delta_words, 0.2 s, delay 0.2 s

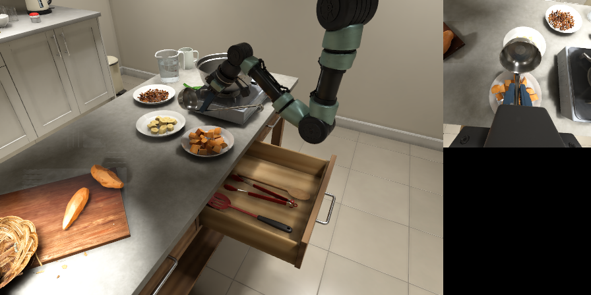R -58 499 907, -47 85 23, 45 1 89, 11. Camera 813, 0 60 80, 100 0 0

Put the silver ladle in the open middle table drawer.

R right 97 down 24 near 5 tipnear 1 cw 1 tipright 3 close 11
